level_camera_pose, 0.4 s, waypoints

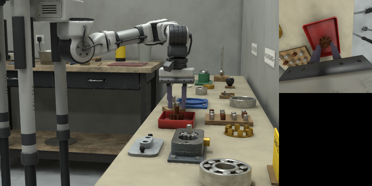R 121 243 1297, 0 100 0, -98 0 19, 32. Base. Camera 1167, 0 16 99, 100 0 0
R530561574500600500402500519032 B500500500

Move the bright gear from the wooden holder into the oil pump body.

R531545586501600500400501507036
